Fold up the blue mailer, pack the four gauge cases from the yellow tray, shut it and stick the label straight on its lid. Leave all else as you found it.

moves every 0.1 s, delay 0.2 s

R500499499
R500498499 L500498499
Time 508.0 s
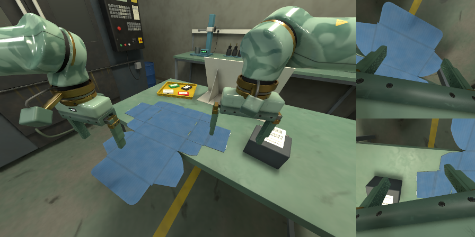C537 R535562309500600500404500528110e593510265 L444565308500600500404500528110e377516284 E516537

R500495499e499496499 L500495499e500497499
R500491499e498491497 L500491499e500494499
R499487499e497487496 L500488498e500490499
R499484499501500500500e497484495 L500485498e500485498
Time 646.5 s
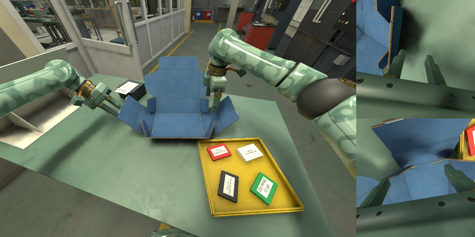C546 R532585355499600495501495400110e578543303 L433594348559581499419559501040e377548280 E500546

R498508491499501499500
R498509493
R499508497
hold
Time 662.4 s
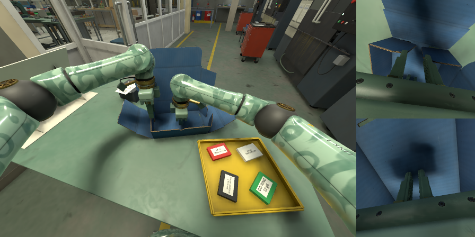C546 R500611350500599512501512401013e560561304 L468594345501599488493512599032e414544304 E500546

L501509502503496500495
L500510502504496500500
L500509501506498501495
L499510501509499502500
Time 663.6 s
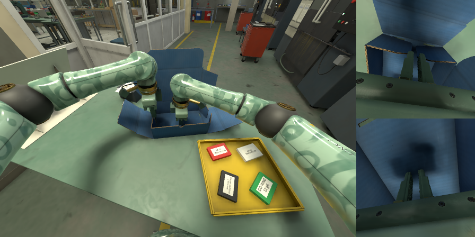C546 R500609350500599512501512401017e561560304 L469596347500600505488495599010e410546303 E500546

R510454501499498500500 L499508499500499500503
R518459502499498500500 L498509499500500500503
R530471504499498500500 L498509500499500501503
R541484506498498500505 L499509500499500501503
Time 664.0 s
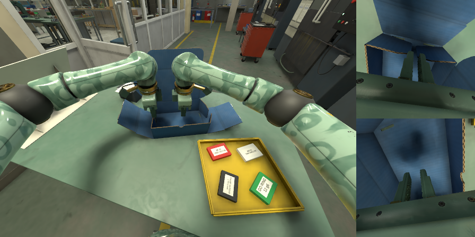C546 R505591350500599512504512401020e565549306 L469596347500600506488494599011e410546303 E500546

R547494506498498500500 L499509500499500500503
R548499506499498500503 L499509499499500500503
R548503506499498499500 L498509499499500501503
R545507505499498499500e528511489 L498509499499500501503
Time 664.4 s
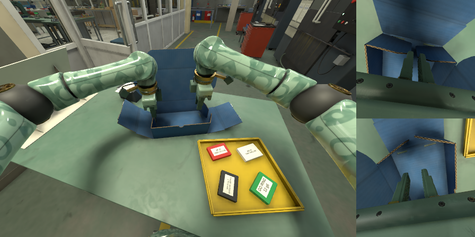C546 R524586352499599510507510401028e580547302 L469596347500600505488495599011e410546303 E500546

R533521504499498500500 L498509500499500500503
R519533503499498500500 L499509500499500500503
R507532502 L498509500499500501503
R499525500500500499503 L498509499500500501503
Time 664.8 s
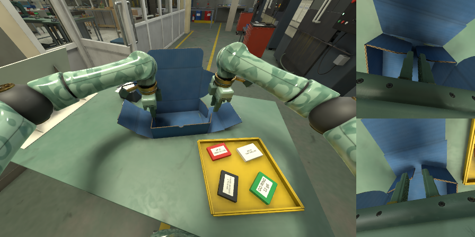C546 R539594353498600509511509401028e589554298 L469596347500600505488495599011e410546303 E500546

R491514499 L498509499500500501503
R486504499 L498509499499500500503
R485500499 L499509499499500500503
R484500498 L499509500499500500503
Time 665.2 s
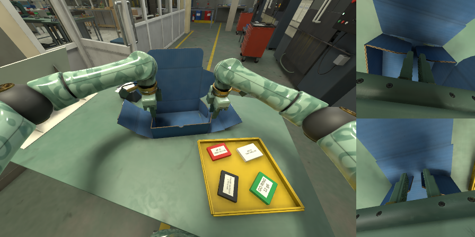C546 R536601353499600509511509401031e587558298 L469596347500600506488495599012e410546303 E500546

R484500498 L499509499499500501503
R484500499 L498509499499500501503
R485500499 L498509499499500500503
R487500499 L499509499499500500503
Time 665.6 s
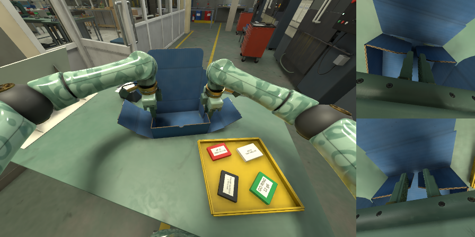C546 R529601352499600509511509401031e583558300 L469596347499600505488495599012e410545303 E500546

R496498500 L499509499499500501503
R507496502 L499509499499500501503
R512495502 L499509499499500500503
R513494502 L498509499499500500503
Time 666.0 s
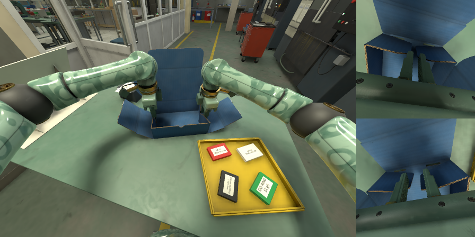C546 R528600352499600509511509401031e582557300 L469596347499600505488495599012e410545303 E500546

R513485501 L498509499499500501503
R513475500 L498509499499500501503
R507468498 L499509499499500500503
R501469496 L499509499499500500503
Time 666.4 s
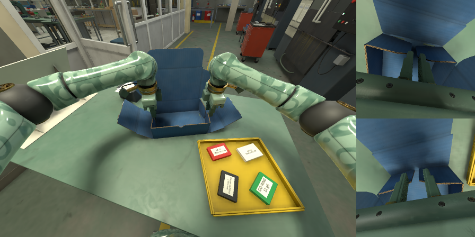C546 R534593352499600509511509401031e587553299 L469596347499600505488495599012e410545303 E500546

R499481497 L498509499499500501503
R499494500 L498509499499500501503
L498509500499500500503
L499509500499500500503
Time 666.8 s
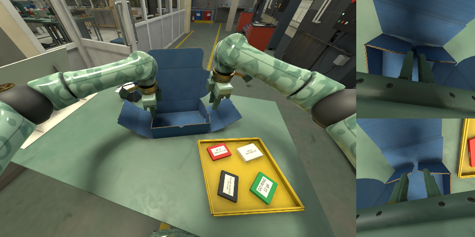C546 R534585351499600509511509401031e587547300 L469596347499600505488495599012e410545303 E500546

L498509499499500501503
L498509499499500501503
L498509499499500500503
L499509499499500500503
L499509499499500501503
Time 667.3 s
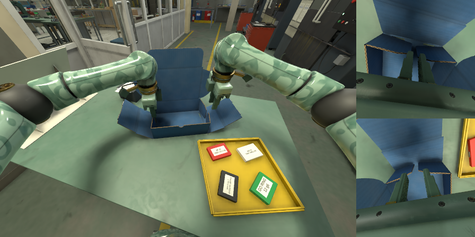C546 R534585351499600509511509401031e587547300 L469596347500600505488495599012e410545303 E500546

L499509499499500501503
L498509499499500500503
R500500500 L498509499499500500503
R500508503 L498509500499500501503
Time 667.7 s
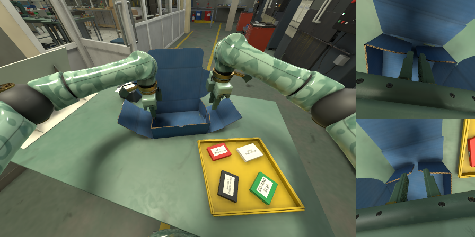C546 R534585351499600509511509401031e587547300 L469596347500600505488495599012e410545303 E500546

R501522507 L499509500499500501503
R501533508 L499509500499500501503
R500537504 L499509499500500500497
R496529500
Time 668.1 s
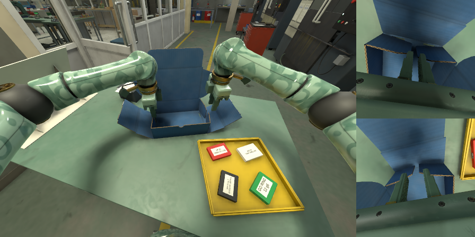C546 R534591353499600509511509401031e586553300 L469596347500600505488495599012e411545303 E500546

R491514499
R487504499
R487501499
R490501499
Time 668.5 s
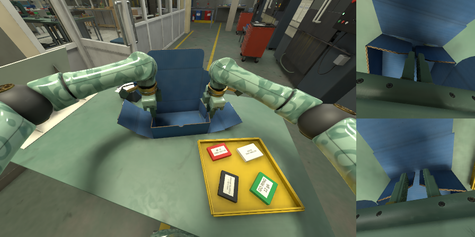C546 R533601353499600509511509401031e585557299 L469596347500600506488494599006e410546303 E500546

hold
R499500500
L499507500499500501503
L499507500499500501503
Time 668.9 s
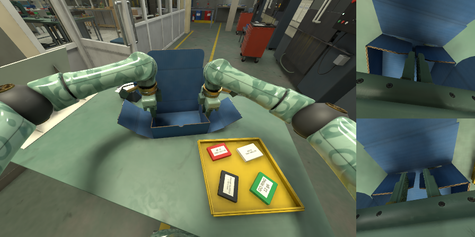C546 R529601353499600509511509401031e582557300 L469597347500600506488494599006e410546303 E500546

L499507500499500500503
L499508500499500500503
L498508501499500501503
L498508501500500501503
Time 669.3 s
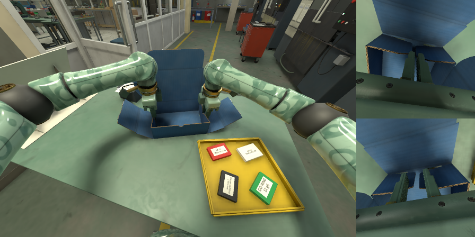C546 R529601353499600509511509401031e583557300 L469597347500600505488495599006e410546303 E500546

R501500501 L499508501500500500504
R506497502 L499508501499500500504
R512493502 L498508500499500501503
R513483501 L498508500500500501503
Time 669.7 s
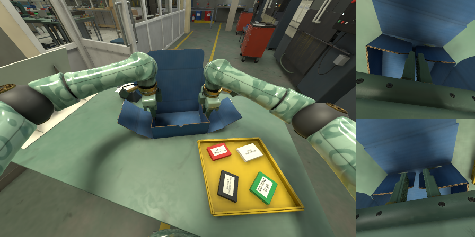C546 R529601353499600509511509401031e583557300 L469597347500600505488495599006e410546303 E500546

R511472499 L498508501500500500503
R508467498 L498508501499500500503
R506469497 L498508500499500501503
R504481498e503491500 L498508500500500501503
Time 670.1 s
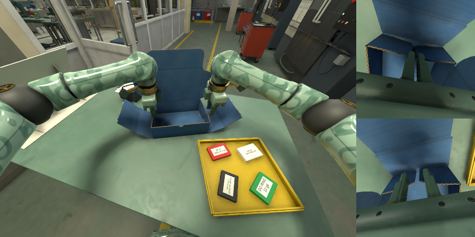C546 R534592352499600509511509401031e587550299 L469597347500600505488495599006e410546303 E500546

R501494500 L498508501500500501503
L498508501499500500503
L499508501499500500503
L498508501500499501503
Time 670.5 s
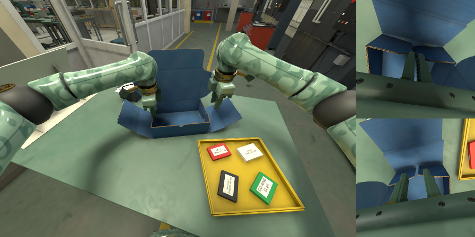C546 R536585351499600509511509401031e588548299 L469596347499600505488495599006e410546303 E500546

L498508501500499501503
L498508501500500500503
L498508501499500500503
L498508500499500501503
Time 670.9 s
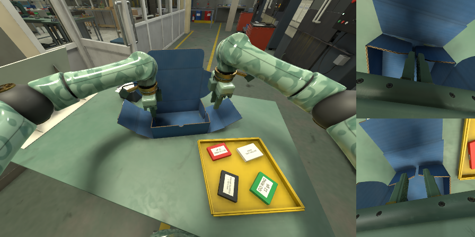C546 R536585351499600509511509401031e588548299 L469596347500600505487495599006e410546303 E500546

L498508500500500501503
L498508501500500501503
L498508501499500500503
L499508501499500500503
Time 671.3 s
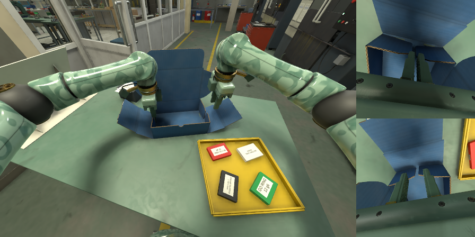C546 R536585351499600509511509401031e588548299 L469596347500600505488495599006e410546303 E500546

R499500502 L498508501500500501503
L498508500500500501503
L498508500500500501503
L498508501499500500503
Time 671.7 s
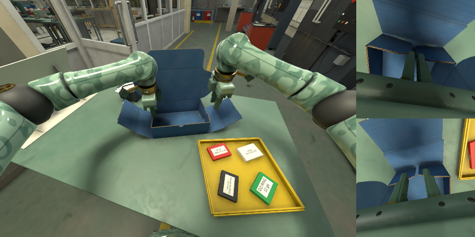C546 R536585351499600509511509401031e588548299 L469596347500600505488495599006e410546303 E500546

L499508501499500500503
R500501501 L498508501500500501503
L498508501500500501503
L498508501499500500503
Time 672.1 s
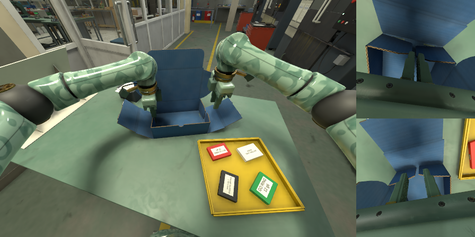C546 R536585352499600509511509401031e588548300 L469596347500600505488495599006e410546303 E500546

L498508501499500500503
L498508500500500501503
R501500501499501501497 L498508500500500501503
R506497499497506504500 L498508501500500501503
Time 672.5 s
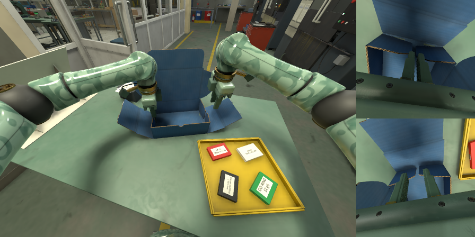C546 R536585352499600509511509401031e588548299 L469596347500600505488495599006e410546303 E500546

R513494497494511507500 L498508501499499500503
R517494496493513508500 L499508501499499500503
R517495497493514509500 L499508501500500501503
R517497499493514509500 L498508500500500501503
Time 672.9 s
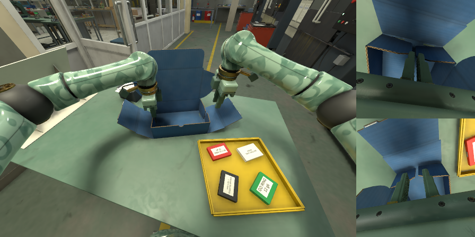C546 R540583351493600504499504400028e592547297 L469596347500600505487495599006e410546303 E500546

R518498501493514509496 L498508500499500501503
R519500501493513508500 L498508501499500500503
R518500502493513508500 L498508501500500500503
R518501503493514508500 L498508501500500501503
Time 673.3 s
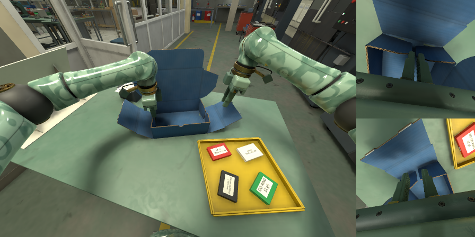C546 R546582350480598497481493402024e597546294 L469596347499600505487495599006e410545303 E500546

R518502503493514509497 L498508500499500501503
R518503504493514509500 L498508500499500501503
R518503504493514508500 L498508501500500500503
R517503504493513508500 L498508501500500500503
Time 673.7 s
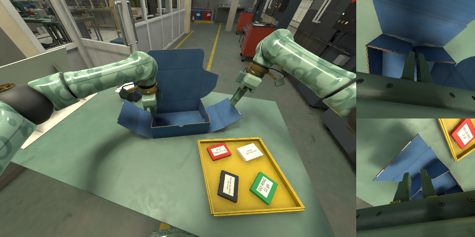C546 R556582351464593492461478411021e603548290 L469596347499600505488495599007e410545303 E500546

R517504505493513509497 L498508501499500501503
R517506505493514509500 L498508500499500501503
R516507505493514508500 L498508500500500500503
R514509506493514508500 L498508501500500500503
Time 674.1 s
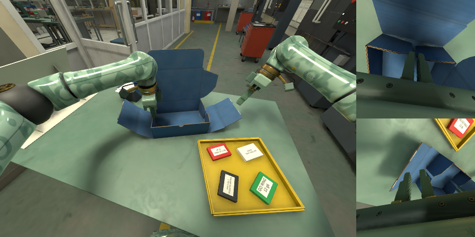C546 R563583352450586491448462423018e606550288 L469596347499600505488495599007e410545303 E500546

R512511507493514508497 L498509501499500501503
R511514507493513508500 L498509500499500501503
R509515507494513508500 L498509500500500501503
R502518507494513508500 L498509500500500500503
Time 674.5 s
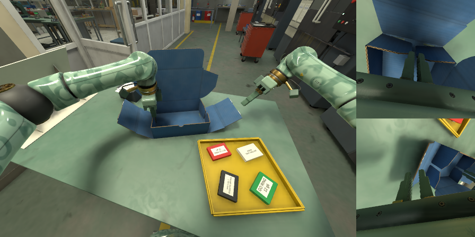C546 R570588355438578494439447441015e607553287 L469596347499600505488495599007e410546303 E500546

R496519506494512507500 L498509501499500500503
R490519505494512507500 L498509501499500501503
R486517504495512507500 L498509500499500501503
R483515502495511507500e502518492 L498509500499500500503
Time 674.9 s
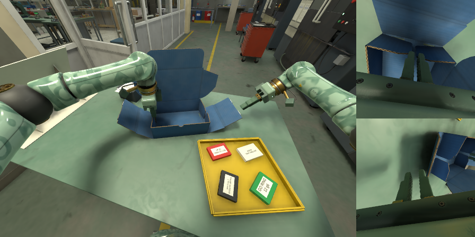C546 R570595358429570500437435458015e607559285 L469596347500600505488495599007e410546303 E500546

R481510501495510506509e502516492 L498509500500500500503
R480494500495508501500 L498509501500500501503
R481478499496504496510 L498509501499500501503
R483476499497502493500 L498509500499500500503
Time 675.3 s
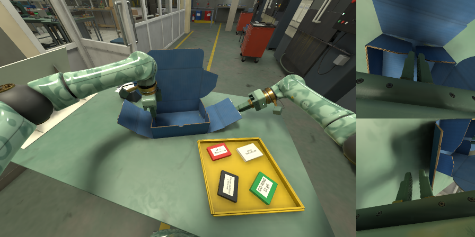C546 R564600358423563506438427472022e608564283 L469596347500600505488495599008e410546303 E500546

R485481499496501492509 L498509501499500500497
R485484499496501493500
R484486499496501493509
R483488498496500493500 L499506500
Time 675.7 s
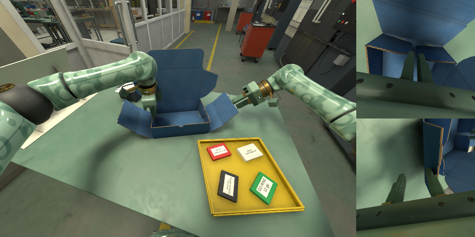C546 R556591357430571505429432480041e608558284 L469597347500600504488496599001e410546303 E500546

R482490498496500493508
R480492498496500495500
R480495498496500497509
R478498497496500498500
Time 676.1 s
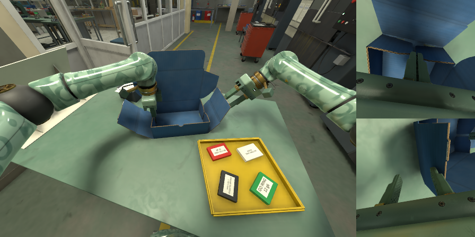C546 R548586356438578501422439485057e605553288 L469597347500600505488495599001e410546303 E500546

R476500497496500499510
R475502496495500500500 L500507498499500500500
R478504496495500500500
R486503498
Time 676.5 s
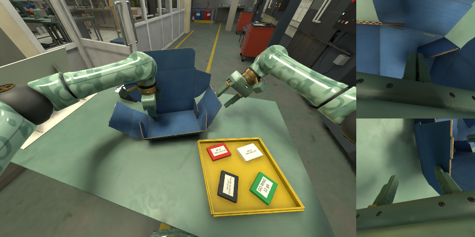C546 R540585355440580496421440489075e600552292 L468597347499600505488495599002e410546303 E500546

L500500499500500500500
hold
hold
hold
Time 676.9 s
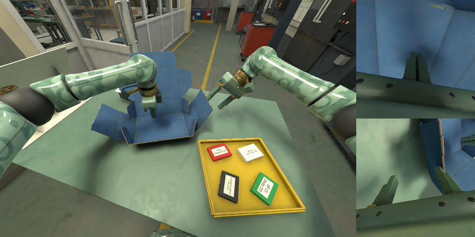C546 R535586354440580493421440491076e599552293 L469599347499600504488495599002e410547303 E500546

hold
R500499498
hold
hold
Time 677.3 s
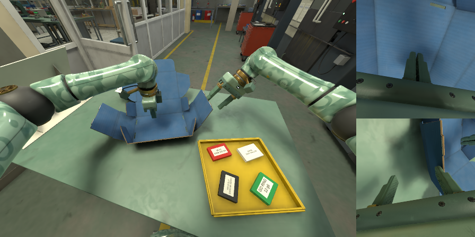C546 R535586354440580493421440491076e599552293 L469599347499600504488496599002e410547303 E500546

hold
L498506498499500500530
L495513496499500500540
L493516496498500500540
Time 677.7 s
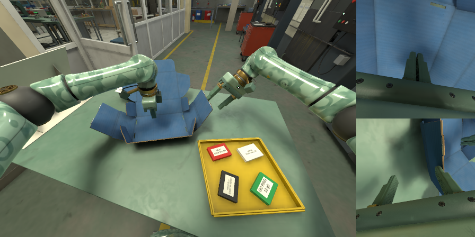C546 R535586354440580494421440491076e599552292 L468600346499600504488496599010e410547303 E500546

L493516496498500499540
L494516496498499499540
R500501499 L495515496
R501505499500499500500 L496512497499500500500
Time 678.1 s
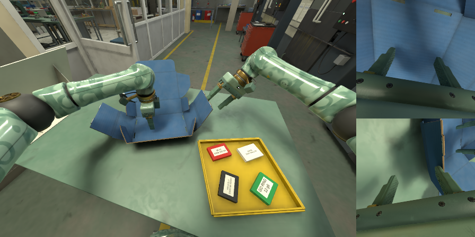C546 R535586354440580493421440491076e599552292 L466607345500600501487499599090e408552301 E500546

R502510499 L499508499
R502512499500499500500 L500506500
R500510499 L500506499
R488500498 L500506499
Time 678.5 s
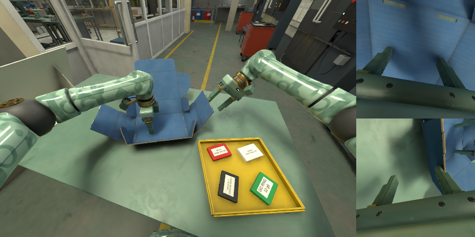C546 R536589354440580493421439490076e599554292 L465611344500600500487500599090e407554301 E500546

R476490496500499499500 L500506499
R471489496 L500506499
R471491497500500498500
R471494497501500496500
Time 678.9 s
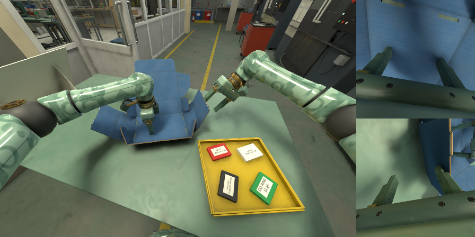C546 R527587353441580492421440489076e595553295 L465612345500600500487500599090e408555301 E500546

R470495496501500494500
R470497496501500493500
R471499496501500493500
R473502496501500494500
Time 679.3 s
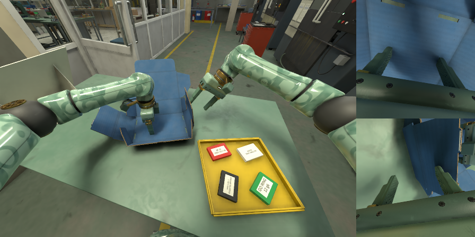C546 R514585351448585493416447489076e588550299 L465612345500600500487500599090e407555301 E500546

R473504497501500494500
R475506497501500494500
R480507497501500495500
R499500500
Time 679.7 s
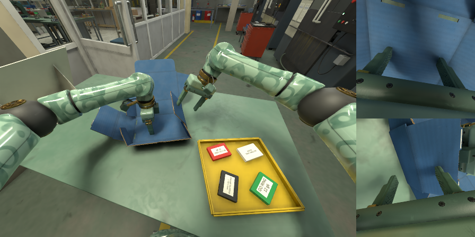C546 R503587349456590494411456488075e579547303 L465612345500600500487500599090e407555301 E500546

R519491503
R529487504
R530489505
R532493505500500498500
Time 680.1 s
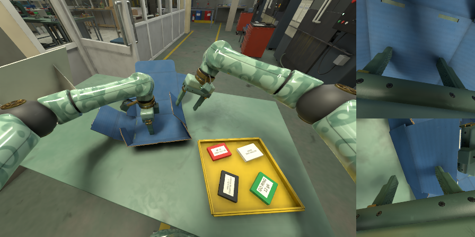C546 R508584350458591495410458488076e581546302 L465612345500600500487500599090e407555301 E500546

R536497506500500497500
R539499506500500497500
R538499506500500496492
R534498505500500495500
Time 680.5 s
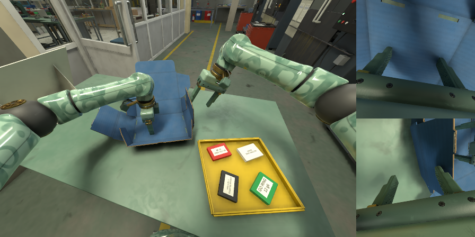C546 R524583352461592495409460488076e589544299 L465612345500600500487500599090e407555301 E500546

R530498504500500495492
R528498504501500496500
R527498504501499496504
R525495504501493496500
